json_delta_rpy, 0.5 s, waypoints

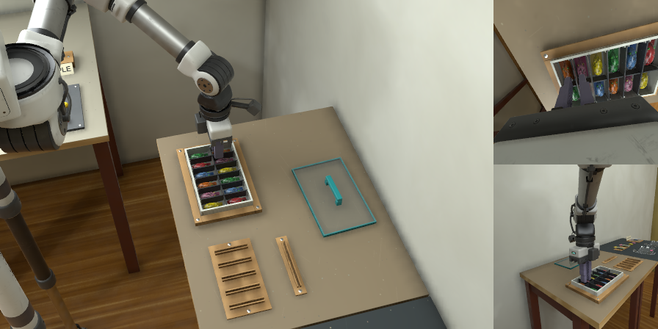R 598 100 39, 0 0 -100, -13 -99 0, 14. Base. Camera 303 -786 1071, 25 60 -76, 93 -38 0

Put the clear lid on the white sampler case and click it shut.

{"arm": {"position": {"x": 52.7, "y": -53.3, "z": 33.3}, "rotation": {"roll": 0.1, "pitch": -0.2, "yaw": 24.4}, "grip": 0.31}, "base": {"forward": -0.1, "left": 0.1, "turn_left": 0.0}}
